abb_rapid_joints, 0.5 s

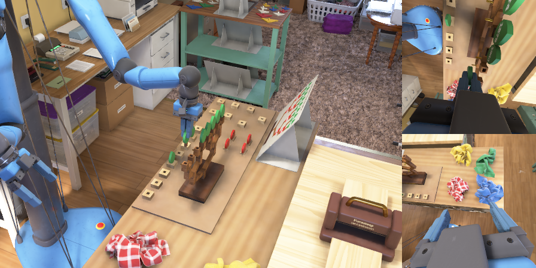R joints 55 0 130 39 -109 -50, 389 -428 344, 61 16 -78, 26 -97 0, 94. L joints -13 35 77 6 -110 105, 611 70 287, 0 -9 -100, 100 0 0, 9. Torso joints 842. Base. Camera 1135 -1088 1204, -30 75 -59, 92 39 3
T_ROB_R: MoveAbsJ [55.0,-0.3,130.2,38.8,-109.5,-49.9], vmax, fine, tool0;
T_ROB_R: g_MoveTo 94.0;
T_ROB_L: MoveAbsJ [-13.2,34.6,76.7,5.6,-110.1,105.3], vmax, fine, tool0;
T_ROB_L: g_MoveTo 9.1;
Set_torso [841.9];
Set_base [0.0,0.0,0.0];

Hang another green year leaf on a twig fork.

T_ROB_L: MoveAbsJ [-11.2,39.8,70.8,7.2,-109.1,103.7], vmax, fine, tool0;
T_ROB_L: g_MoveTo 0.1;
Set_base [-0.1,0.0,0.0];
